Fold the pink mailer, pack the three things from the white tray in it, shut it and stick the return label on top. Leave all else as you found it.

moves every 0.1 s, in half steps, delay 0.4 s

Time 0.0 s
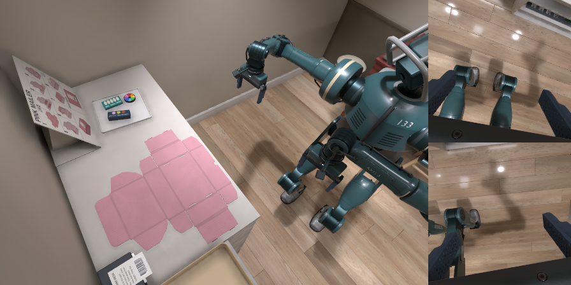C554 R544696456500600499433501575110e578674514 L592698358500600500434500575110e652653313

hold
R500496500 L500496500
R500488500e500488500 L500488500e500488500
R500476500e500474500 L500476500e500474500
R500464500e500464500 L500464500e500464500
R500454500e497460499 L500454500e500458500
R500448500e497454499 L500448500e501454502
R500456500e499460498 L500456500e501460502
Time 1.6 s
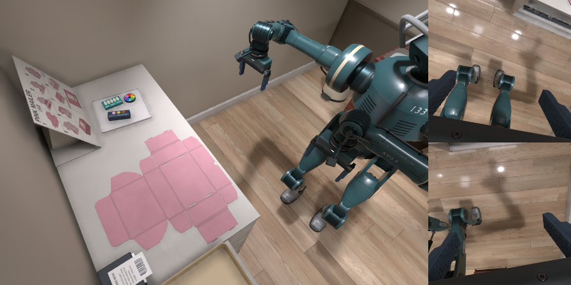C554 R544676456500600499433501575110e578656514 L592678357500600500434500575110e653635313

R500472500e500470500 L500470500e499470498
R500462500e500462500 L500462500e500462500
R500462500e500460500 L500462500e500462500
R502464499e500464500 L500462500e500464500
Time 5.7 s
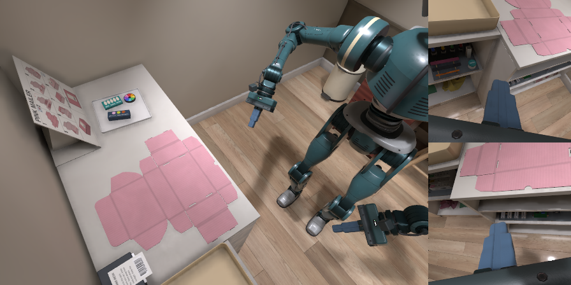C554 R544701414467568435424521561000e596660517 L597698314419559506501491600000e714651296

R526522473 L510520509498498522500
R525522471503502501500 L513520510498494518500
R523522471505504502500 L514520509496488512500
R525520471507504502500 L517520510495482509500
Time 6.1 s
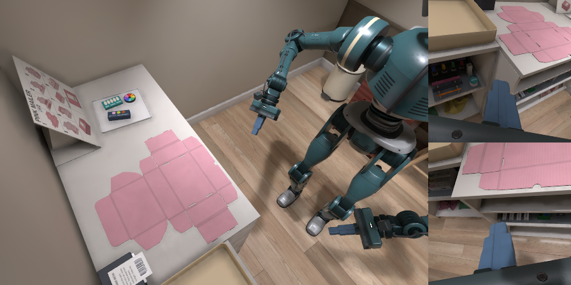C554 R548706408465567435423519561000e597667513 L597703314410543504504499600000e719661301

R528520472506504500500 L519518510496476501500
R528520472506504500500 L521520509497472497500
R527516470508504499500 L524518507497468493500
R527514470510504498500 L529518508499466487500
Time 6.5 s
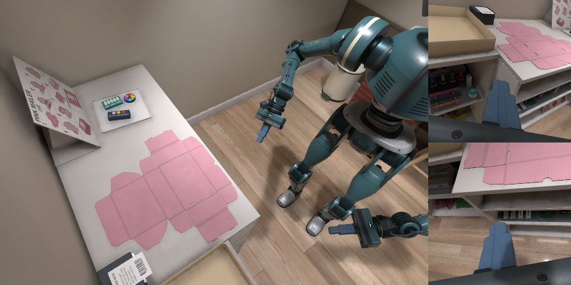C554 R553710402462568438424516563000e600677507 L600707316405530499500502600000e725675312

R530512473510506498500 L533516508503464481500
R533512474512506497500 L538514509506462478500
R535508473512506497500 L542512509509462475500
R535506475512506497500 L545512510512464471500
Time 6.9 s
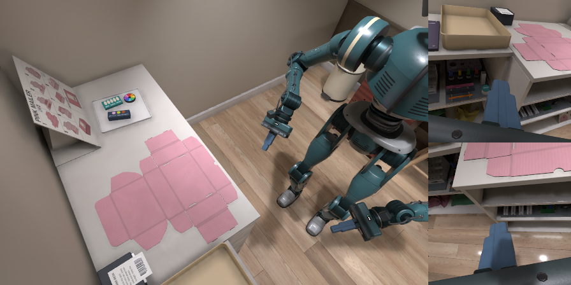C554 R558714396460572443426512566000e603686499 L604711317407531479480505598000e730688330

R537502479514506497500 L547510509517468467500
R539500480513504495500 L549510511522472468500
R543502483513504495500 L550508512526478468500
R545502489515504494500 L552508516531482469500
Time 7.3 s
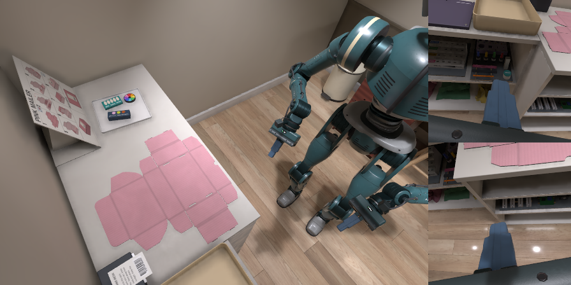C554 R565717390460577450429508570000e605693488 L613714319422546457455506589000e730696345

R547502494514504492500 L550510519531486470500
R546504501512504493500 L551510521531492475500
R540502508509502494500 L548504524526498483500
R534500510505500496500 L545500525520500490500e523492497
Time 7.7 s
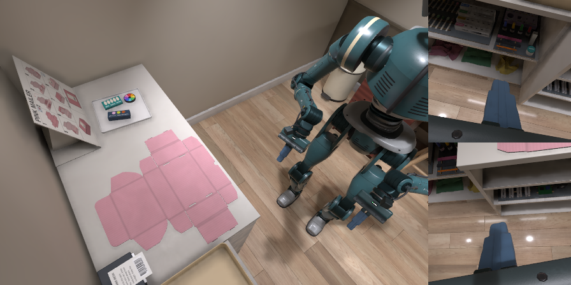C554 R574717386460582460432503573000e608698478 L624716320446569452438507578000e726699350

R520500507 L527498515
L509500505
hold
L498500501
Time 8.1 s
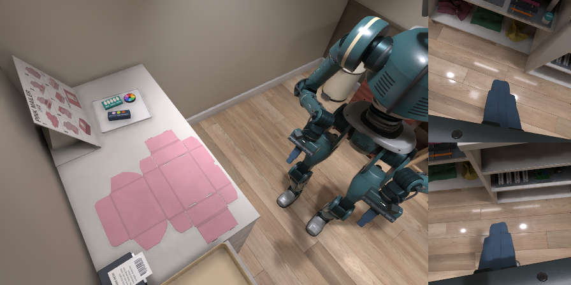C554 R583718385464587468434500575000e611700472 L635718325463586465434502575000e724699351

hold
B501498500
B503495499
B506491499
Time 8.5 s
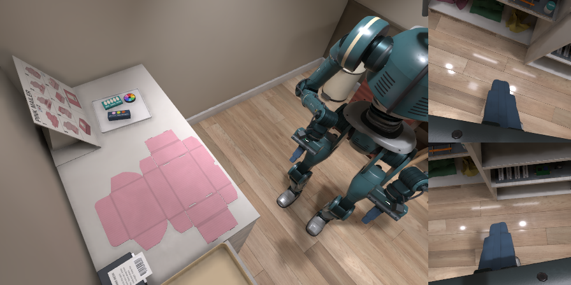C554 R585718386464588469434500575000e612700472 L639718327464588469434500575000e727698350

B508488499
B510484498
B512481498
B514478497
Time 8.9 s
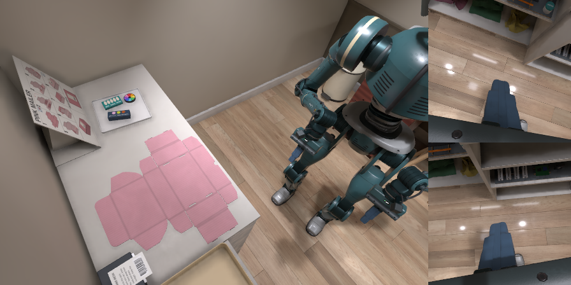C554 R584718387464588469434500575000e611700473 L637718327464588469434500575000e726698351

B516475497
B518472497
B520470497
B521468496
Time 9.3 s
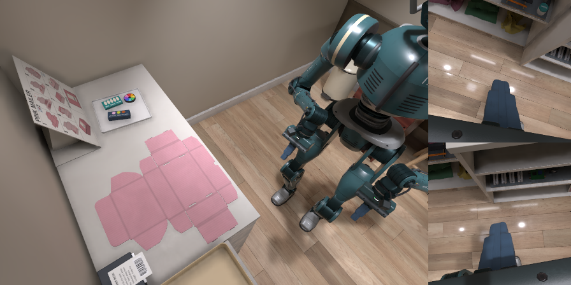C554 R576718390464588469434500575000e604700475 L628718330464588469434500575000e718698353

B522465496
B523463496
B524462496
B524462495
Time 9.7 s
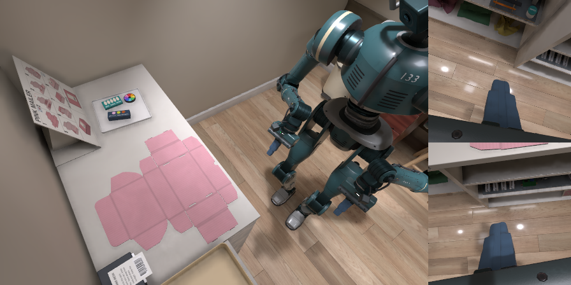C554 R561718395464588469435500576000e591700480 L613718334464588469435500576000e704698356

B524462495
B525460495
B525460496
B525461496
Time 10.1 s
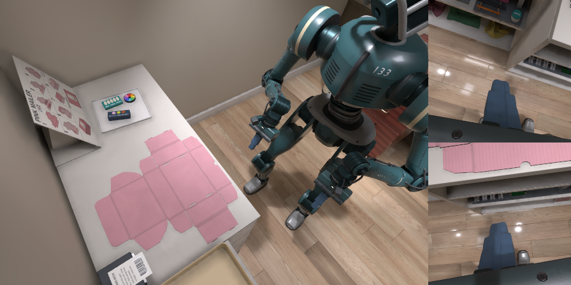C554 R543718401464588470436500577000e574700486 L594718340464588470436500577000e685698361

B524462496
B524463495
B523465495
B522466496
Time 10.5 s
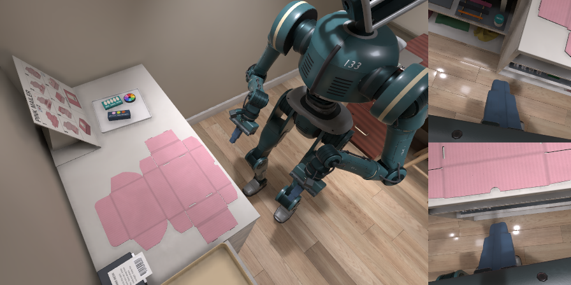C554 R523718409463588470437500578000e556700493 L573718347463588470437500578000e665698366

B520468497
B519470497
B518472497
B516475497
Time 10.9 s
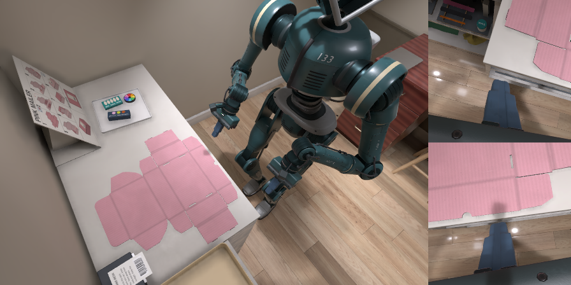C554 R505718416463588471438500578000e538700500 L554718353463588471438500579000e646698372

B514478497
B512482498
B510485498
B507488498
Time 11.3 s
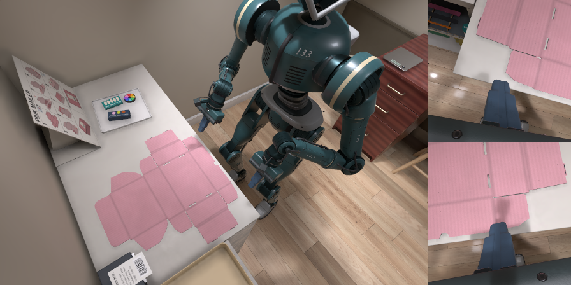C554 R490718422462588471439500579000e524700505 L539718359462588471439500579000e631698376

B505491499
B503495500
hold
hold
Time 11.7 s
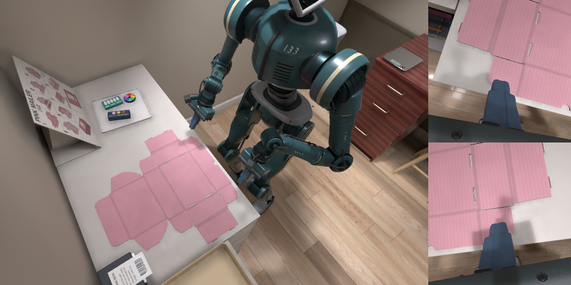C554 R482718426462588471439500579000e515700509 L530718362462588471439500580000e621698379

hold
hold
hold
R479522480503502497500 L473522481503502497500
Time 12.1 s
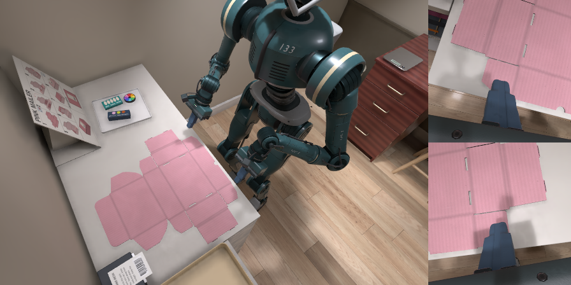C554 R480718426462588471439500580000e513700510 L528718363462588471439500580000e618698380

R461544462507504491500 L446546461507504491500
R450554451508506488500 L431554452508506488500
R451552453506506489500 L434552453507506491500
R456550459505506491500 L441550459507504491500
R462548464506504493500 L447548463505504491500
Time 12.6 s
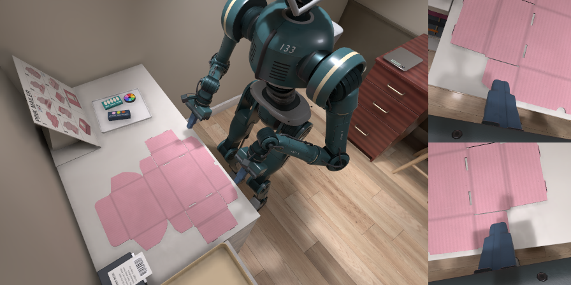C554 R478719425463589472440500580000e512701509 L526719362463589472440500580000e616699379

R472542472504502494500 L461542472504504494500
R483536483501502497500 L476536482
R491532493 L488532492
R494528496500500500500 L494528496
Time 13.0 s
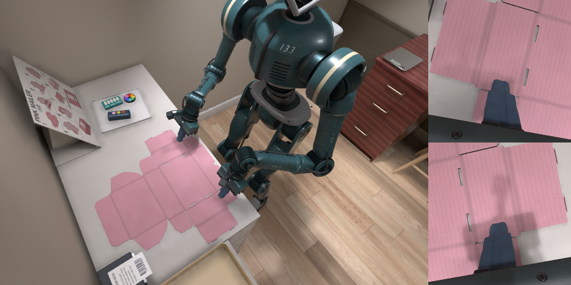C554 R468731415469593479443500582000e507701496 L512731352469593479443500582000e601699374

R495518498 L497518499
hold
R498518501 L499508498
hold
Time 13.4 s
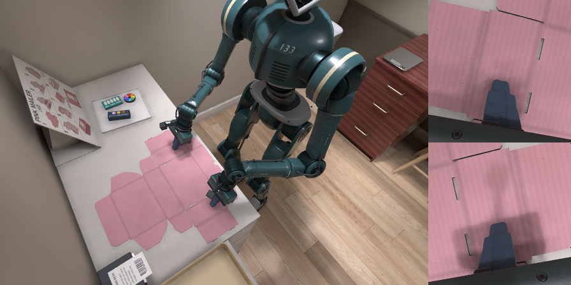C554 R463739411471594481445500583000e506701491 L506740348472594481445500583000e594699373

R497514499 L499506498
R499498498 L500492500
R503480486499498496500 L509480501502500499500
R519476434485494484500 L545480499503500497500
R539484381473490470500 L582492500504500494500
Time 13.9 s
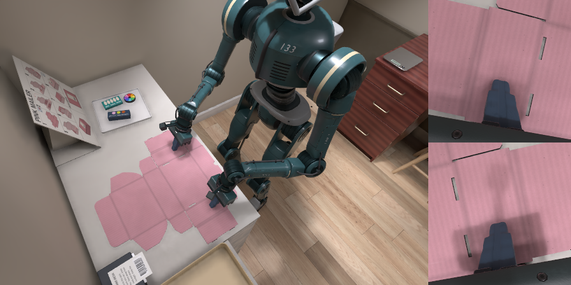C554 R463739410471594481445500583000e506701491 L506741348471594481445500583000e594699373

R546492355468488463500 L596502498504500494500
R544498362471486464500 L590506499504500494500
R529510411480492478500 L560516500504500494500
R512524465490496491500 L527524502
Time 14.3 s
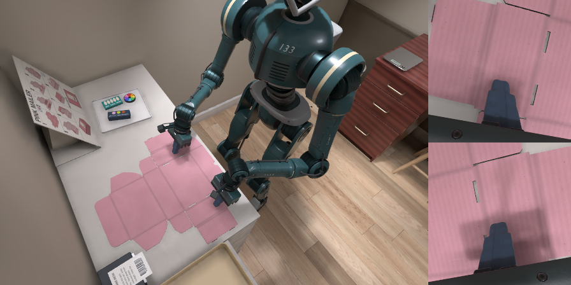C554 R466736401480594474442510581000e505701486 L512738348473595482445500583000e597699372

R502534493 L500518511
R500536496 L488510518
R501532497 L487504516
L490502508
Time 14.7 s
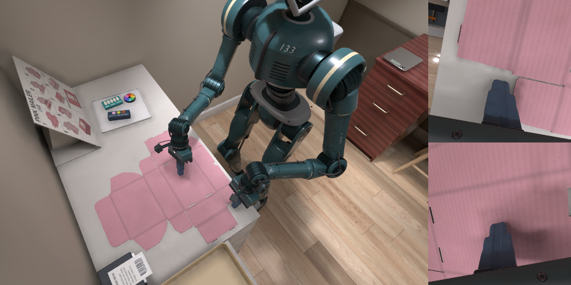C554 R473736378501590457441535573000e505697469 L528740347477596485445500583000e612697372

L493494505
L493484505
L490470508
L486460514
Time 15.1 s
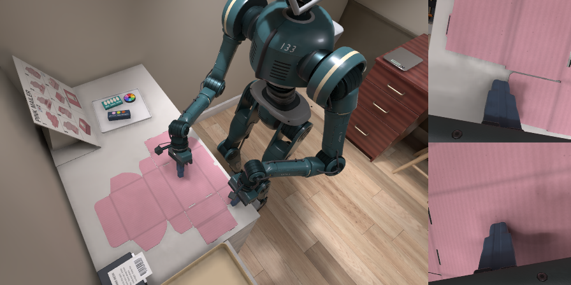C554 R473738377502589455441537572000e505697469 L527742350477596484444500583000e612698374

L480454525
L473456534503502501500
L466468544505502502500
L461486552509504505500
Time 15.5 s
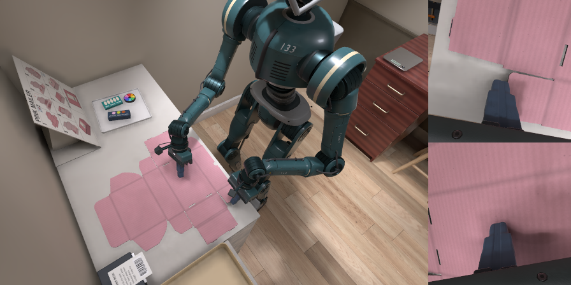C554 R473738377502589455441537572000e505697469 L526737351478596484444501583000e611698373

L455506561512504508500
L458516557512504508500
L462528552514504507500
L468538543511504506500
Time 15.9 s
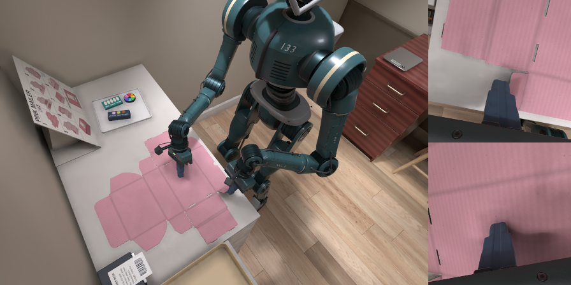C554 R473738377502589455441537572000e505697469 L521728358477596485445499583000e605699373

L475546529508502503500
L483548517
L492532507
L497506499498500501500
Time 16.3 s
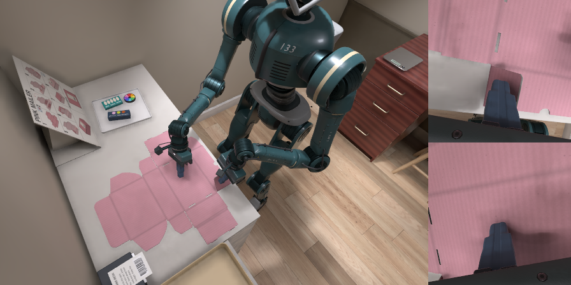C554 R473738377502589455441537571000e505697469 L513732370471596494448489584000e600701379

L503466486495498498500
L507432474491498493500
L505418459487496490500
L503428447487494490500
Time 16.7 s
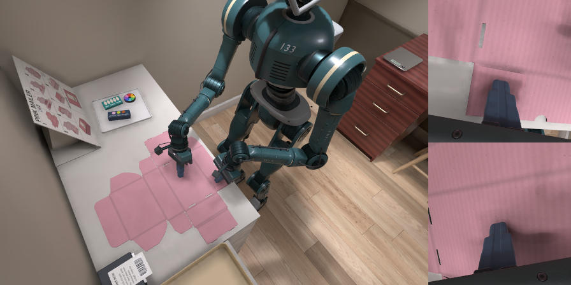C554 R473738377502589455441537571000e505697469 L511739374470595496448487585000e600702383

L492460432491496493500
L481494419
L474516413499500498500
L467524412
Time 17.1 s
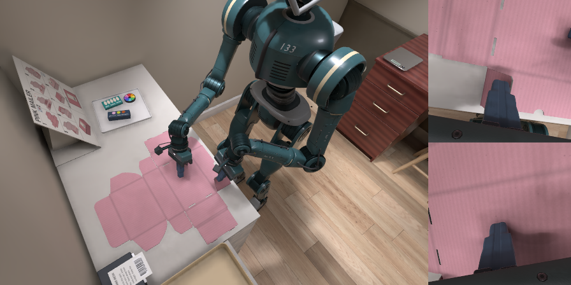C554 R473738377502589455441537571000e505697469 L512725368474596488446496584000e596701379

L461530412
L454534411
L446538412
L440540414
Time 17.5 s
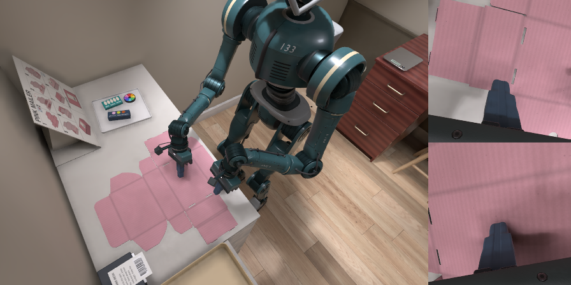C554 R473738377502589455441537571000e505697469 L508724351477596485445500583000e590698371

L434544416
L435546423
L454546449
L478542477
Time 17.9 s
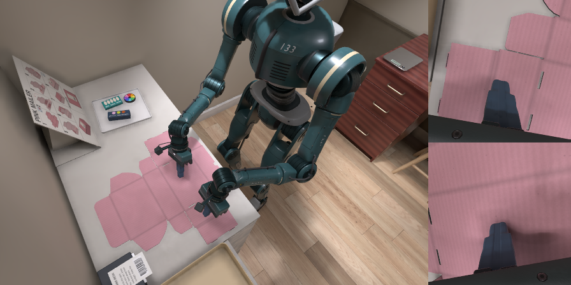C554 R473738377502589455441537571000e505697469 L498731333477596485445500584000e581694364

L493528494
hold
L497506499500498500500
hold
